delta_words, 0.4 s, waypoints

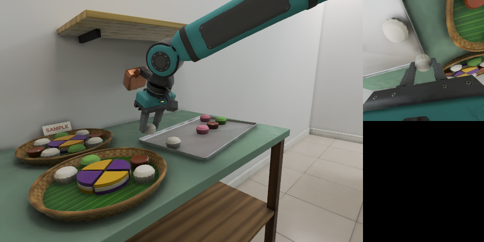R -109 175 611, -32 90 31, -70 0 -72, 40. Camera 241, -1 25 97, 100 4 0

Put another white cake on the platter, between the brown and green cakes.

R left 47 up 3 near 84 cw 13 close 1
